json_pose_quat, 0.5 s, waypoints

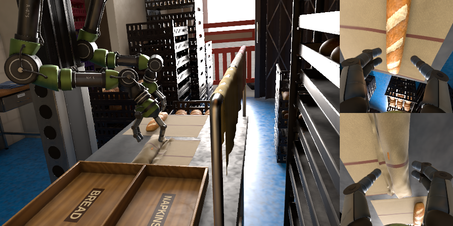R 327 -112 69, -2 0 -100, -100 1 2, 66, tips 0 -43 146, 12 41 146, -12 41 147. L 219 267 72, 21 0 -98, -98 0 -21, 63, tips 0 40 145, 12 -39 147, -12 -39 146. Base. Camera 717 -1063 470, -29 91 -29, 96 28 -8
{"right": {"position": [0.327, -0.112, 0.069], "rotation": [0.008, 0.702, -0.712, -0.006], "gripper": 0.066, "thumb": [0.000, -0.043, 0.146], "index": [0.012, 0.041, 0.146], "middle": [-0.012, 0.041, 0.147]}, "left": {"position": [0.219, 0.267, 0.072], "rotation": [0.074, -0.703, 0.703, -0.076], "gripper": 0.063, "thumb": [0.000, 0.040, 0.145], "index": [0.012, -0.039, 0.147], "middle": [-0.012, -0.039, 0.146]}, "base": [0.000, 0.000, 0.000]}

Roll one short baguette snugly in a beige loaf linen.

{"right": {"position": [0.327, -0.133, 0.075], "rotation": [0.067, 0.473, -0.878, -0.033], "gripper": 0.068, "thumb": [0.000, -0.043, 0.145], "index": [0.012, 0.042, 0.146]}, "left": {"position": [0.271, 0.226, 0.077], "rotation": [0.100, -0.703, 0.699, -0.082], "gripper": 0.068, "thumb": [0.000, 0.043, 0.145], "index": [0.012, -0.042, 0.147], "middle": [-0.012, -0.042, 0.146]}}
